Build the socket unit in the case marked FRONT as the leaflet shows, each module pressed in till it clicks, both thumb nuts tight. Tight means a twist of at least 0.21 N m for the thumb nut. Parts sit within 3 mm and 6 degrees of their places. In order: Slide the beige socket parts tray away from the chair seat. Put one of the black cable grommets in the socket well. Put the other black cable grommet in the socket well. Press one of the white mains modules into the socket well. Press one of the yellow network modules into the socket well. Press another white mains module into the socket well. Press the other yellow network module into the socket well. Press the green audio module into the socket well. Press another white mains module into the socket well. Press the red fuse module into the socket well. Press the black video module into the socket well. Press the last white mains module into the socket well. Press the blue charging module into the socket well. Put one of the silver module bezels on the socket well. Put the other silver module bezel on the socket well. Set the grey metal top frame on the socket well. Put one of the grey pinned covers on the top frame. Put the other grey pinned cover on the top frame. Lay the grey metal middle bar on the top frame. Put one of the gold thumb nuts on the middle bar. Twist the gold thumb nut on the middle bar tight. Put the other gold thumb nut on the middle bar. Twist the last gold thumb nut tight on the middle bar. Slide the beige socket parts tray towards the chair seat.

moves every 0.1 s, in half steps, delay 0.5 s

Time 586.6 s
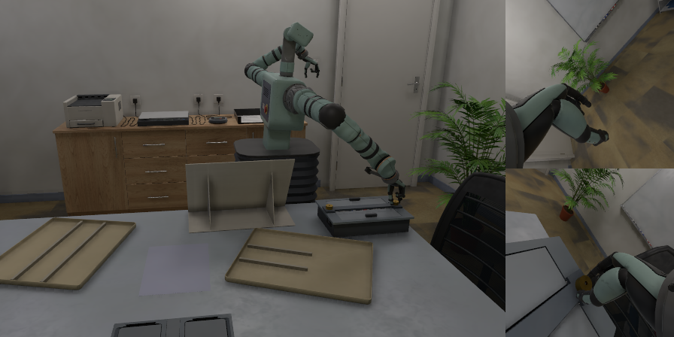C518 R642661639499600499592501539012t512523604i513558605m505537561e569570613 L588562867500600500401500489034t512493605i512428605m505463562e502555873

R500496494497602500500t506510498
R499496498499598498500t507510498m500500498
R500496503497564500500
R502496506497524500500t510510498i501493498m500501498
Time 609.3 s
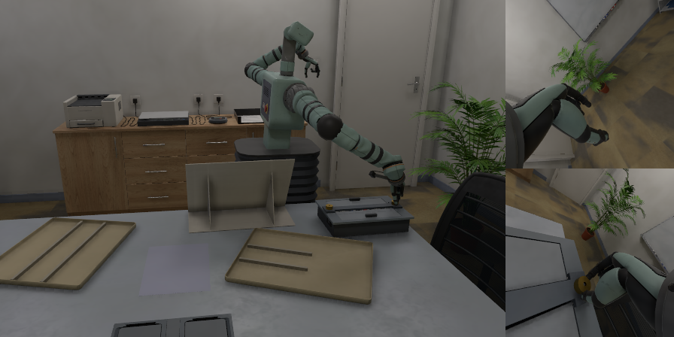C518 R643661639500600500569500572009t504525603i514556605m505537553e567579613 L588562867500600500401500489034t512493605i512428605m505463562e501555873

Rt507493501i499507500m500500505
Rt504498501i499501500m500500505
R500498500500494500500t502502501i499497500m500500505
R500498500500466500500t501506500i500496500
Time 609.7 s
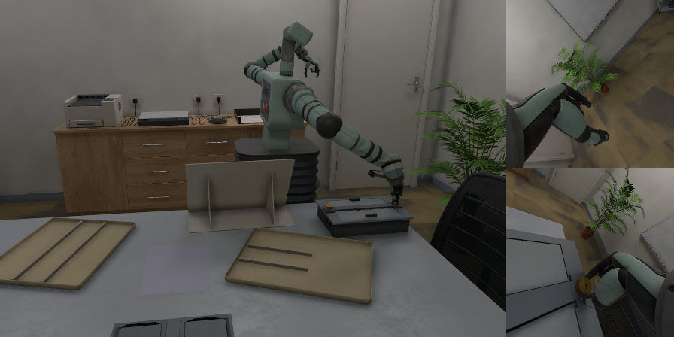C518 R643661639500600499570500572013t504522603i514558605m505537553e567579613 L587562867500600500401500489034t512493605i512428605m505463562e501555873

R502498499500438500500t502517497i501486498m500500501
R502498499500426500500t501504500i501497500m500500501
R500498500500428500500t500497501i500502501
R500496500500454500500t499492501
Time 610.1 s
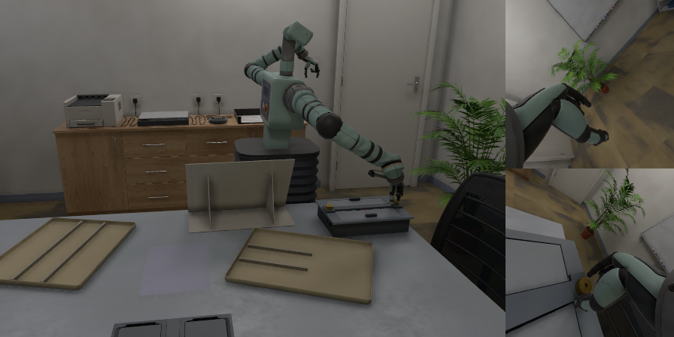C518 R643661639500600499570500571026t511513604i513567605m505537558e567578613 L587562867500600500401500489034t512493605i512428605m505463562e501555873

hold
Rt500497500
R497496500500500500500t500499500
Rt500501500
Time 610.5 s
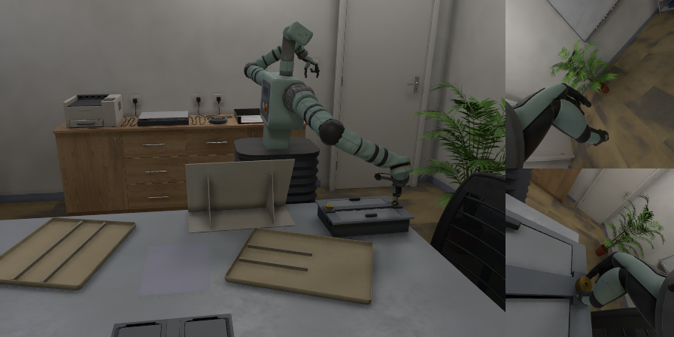C518 R643661639500600500537500593013t513522603i513558604m505537561e572586616 L587562867500600500401500489034t512493605i512428605m505463562e501555873

Rt500504500i500496500
Rt500506500i500494500
R500498503i500493500
Rt500505500i500493500
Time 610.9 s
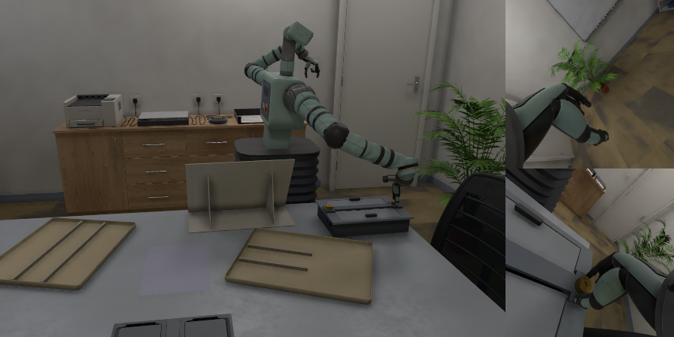C518 R643661639500600500518500598023t513515605i513563606m505537562e575589618 L588562867500600500401500489034t512493605i512428605m505463562e502555873

Rt500504500i500493500
Rt501507499i501492498
Rt502520494i503480492m500500498
Rt503531487i505469485m500500497
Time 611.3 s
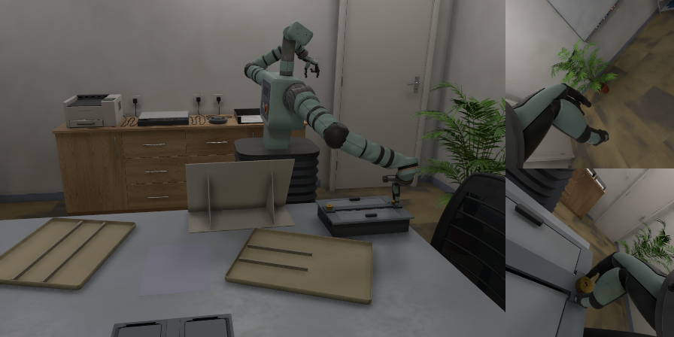C518 R643661639500600500518500598019t513518605i513561606m505537562e575589618 L587562867500600500401500489034t512493605i512428605m505463562e501555873

Rt504533485i506468483
Rt504534485i506467483m500500497
Rm500500497
R496496501500502500500t505532485e500492497
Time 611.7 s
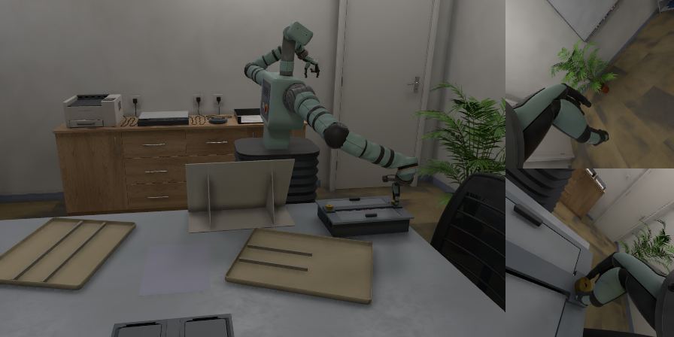C518 R643661640500600500518500598014t513520605i513556606m505537562e575589618 L587562867500600500401500489034t512493605i512428605m505463562e501555873

R494496500500514500500m500500497
R494496500500528500500
R494496500500536500500
R493496501500538500500m500500498
R494496502500536500500
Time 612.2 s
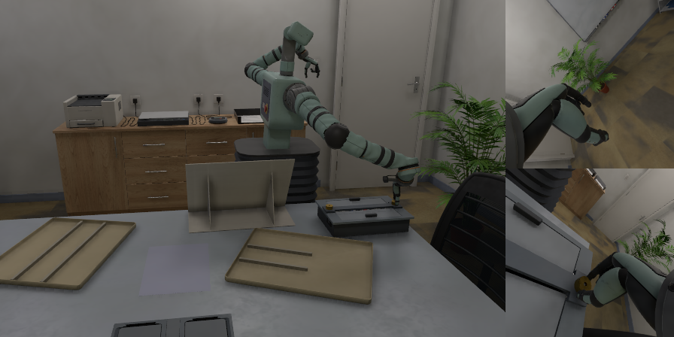C518 R643661639500600500518500598010t511523604i513555605m505537558e575589618 L588562867500600500401500489034t512493605i512428605m505463562e501555873

R494496502500532500500t511531486m500500498
R494496502500530500500
R496496501500528500500t515531486m500501499
R493496501500524500500
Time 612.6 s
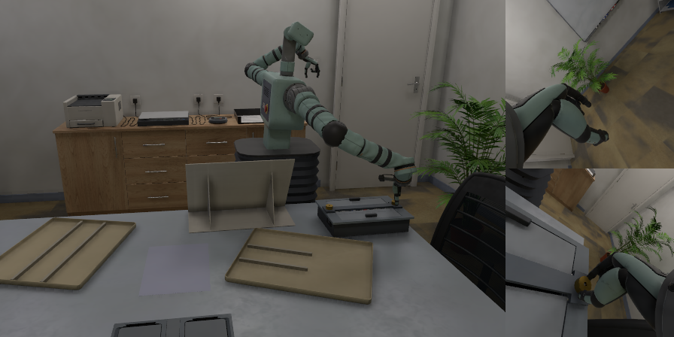C518 R643661639500600500535500594009t509524604i513555605m505537556e572586616 L588562867500600500401500489034t512493605i512428605m505463562e502555873

R493496501500520500500
R493496501500512500500t518531485
hold
hold
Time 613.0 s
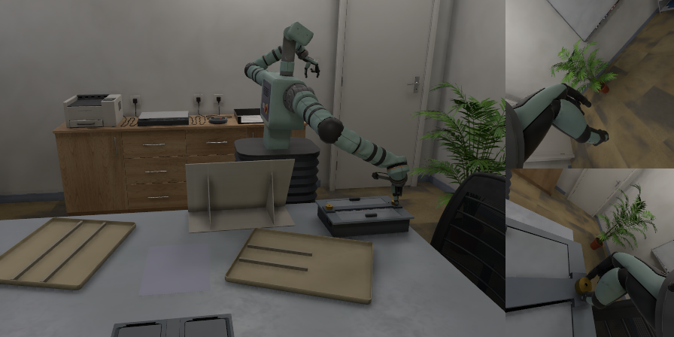C518 R643661640500600500557500582008t504525603i514554605m505537554e568582614 L588562867500600500401500489034t512493605i512428605m505463562e502555873

Rt520531485i505470484
hold
hold
Rt521532484
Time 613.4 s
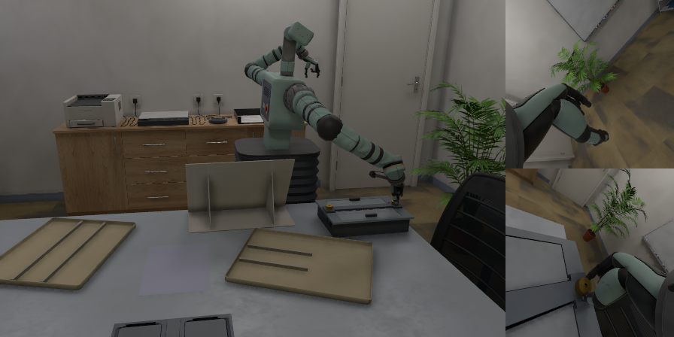C518 R643661640500600500567500574008t503525603i514553605m505538553e567580613 L588562867500600500401500489034t512493605i512428605m505463562e501555873

hold
hold
Rt522532484
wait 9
Rt513517495i502484494
R491494502498504501500t500499500i500499500
Ri500501500
Rt501498500i500501500
Rt502499500i500501500
Rt501498500i500501500
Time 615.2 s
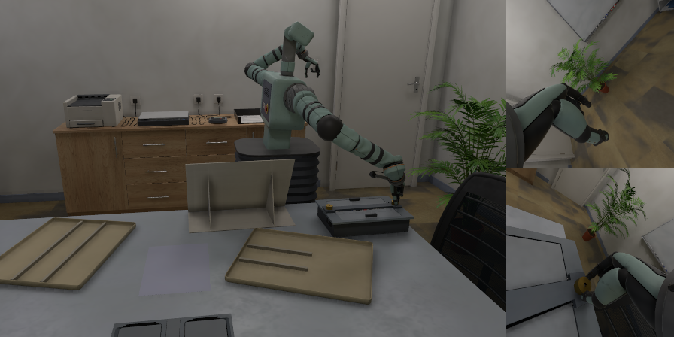C518 R643661639501600500567500574008t505525603i514554605m505538553e567580613 L588562867500600500401500489034t512493605i512428605m505463562e501555873

Rt504490500i500507499m500499503
Rt506491501i499509499m500500505
Rt506494501i499507499m500500505
Rt505498501i499502500m500500505
